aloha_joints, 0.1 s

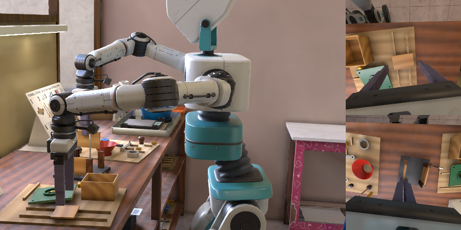R joints 111 20 -113 84 -68 78 71, 506 -95 149, 0 0 -100, 25 97 0, 4. L joints 101 61 -110 92 -84 79 -150, 481 370 77, 0 -1 -100, 0 100 -1, 107. Torso joints 322. Base. Camera 180 1709 573, 0 -98 -19, -100 -1 3
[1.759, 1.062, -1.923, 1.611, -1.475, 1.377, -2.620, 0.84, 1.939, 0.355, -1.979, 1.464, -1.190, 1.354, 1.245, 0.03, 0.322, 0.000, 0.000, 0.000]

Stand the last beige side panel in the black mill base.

[1.731, 1.058, -1.930, 1.610, -1.494, 1.346, -2.612, 0.84, 1.939, 0.355, -1.978, 1.464, -1.190, 1.354, 1.245, 0.00, 0.322, 0.000, 0.000, 0.000]
